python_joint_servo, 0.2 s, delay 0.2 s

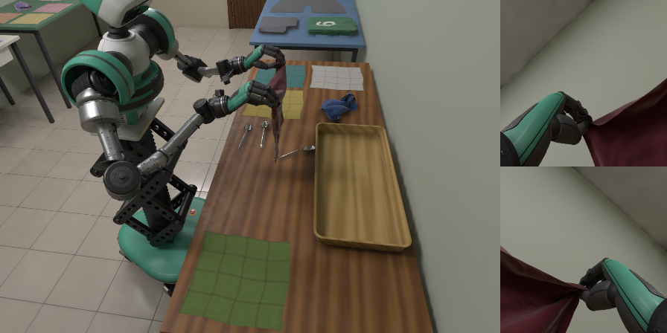R joints 37 49 -50 129 134 59 -95, 546 -129 1150, 95 3 -31, 31 0 95, 0, tips 14 46 122, 20 54 125, 3 53 124, -13 50 122, -28 52 109. L joints 23 37 -35 128 131 48 -107, 548 127 1150, 95 -3 -31, -31 1 -95, 0, tips 15 -48 121, 23 -58 125, 4 -55 124, -13 -52 122, -27 -54 109. Torso joints 294. Base. Camera 626 -1031 1680, -13 74 -66, 99 15 -3
right.servo_j([0.646, 0.853, -0.875, 2.248, 2.333, 1.027, -1.651])
right.gripper.move(0.000)
right.move_thumb(0.014, 0.046, 0.122)
right.move_index(0.020, 0.054, 0.125)
right.move_middle(0.003, 0.053, 0.124)
right.move_ring(-0.013, 0.050, 0.122)
right.move_little(-0.028, 0.052, 0.109)
left.servo_j([0.399, 0.641, -0.609, 2.238, 2.292, 0.842, -1.862])
left.gripper.move(0.000)
left.move_thumb(0.015, -0.048, 0.121)
left.move_index(0.023, -0.058, 0.125)
left.move_middle(0.004, -0.055, 0.124)
left.move_ring(-0.013, -0.052, 0.122)
left.move_little(-0.027, -0.054, 0.109)
torso.move(0.294)
base.move(0.000, 0.000, 0.000)

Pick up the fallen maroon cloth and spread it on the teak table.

right.servo_j([0.641, 0.863, -0.869, 2.245, 2.333, 1.020, -1.637])
right.move_thumb(0.018, 0.066, 0.112)
right.move_index(0.020, 0.041, 0.119)
right.move_middle(0.004, 0.049, 0.121)
right.move_little(-0.028, 0.053, 0.109)
left.servo_j([0.409, 0.630, -0.619, 2.230, 2.291, 0.845, -1.872])
left.move_thumb(0.018, -0.064, 0.112)
left.move_index(0.021, -0.043, 0.119)
left.move_middle(0.005, -0.051, 0.122)
base.move(0.002, -0.005, 0.000)
